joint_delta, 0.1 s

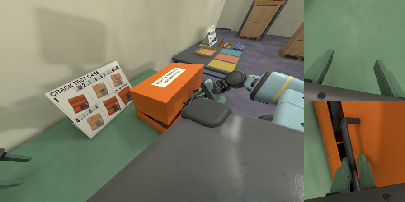R joints 111 126 -103 119 118 -50 -128, 289 -524 152, 59 38 -71, 73 13 68, 14. L joints 107 49 -99 90 -70 73 111, 505 234 116, -10 -35 -93, -97 26 1, 70. Torso joints 475. Base. Head -42 44. Camera 127 -55 549, 53 -48 -70, -67 -74 0

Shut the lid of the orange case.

R514504461486514511458499 L499499500499500500500500 B500500500 E501500
